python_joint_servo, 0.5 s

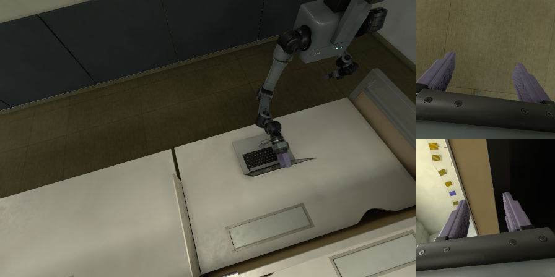R joints 9 17 29 101 -44 -35 -62, 619 -461 1006, 94 2 -34, -34 -1 -94, 56. L joints -63 -2 8 130 16 -99 -23, -43 308 751, -52 0 -85, 0 100 0, 94. Torso joints 430. Base. Camera 863 -855 2000, -46 4 -89, 25 96 -9
right.servo_j([0.154, 0.303, 0.509, 1.762, -0.767, -0.615, -1.081])
right.gripper.move(0.056)
left.servo_j([-1.101, -0.036, 0.141, 2.277, 0.271, -1.732, -0.406])
left.gripper.move(0.094)
torso.move(0.430)
base.move(0.000, 0.000, 0.000)

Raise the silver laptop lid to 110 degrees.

right.servo_j([-0.001, 0.287, 0.635, 1.964, -0.900, -0.596, -0.947])
left.servo_j([-1.098, -0.036, 0.142, 2.274, 0.271, -1.731, -0.407])
torso.move(0.431)
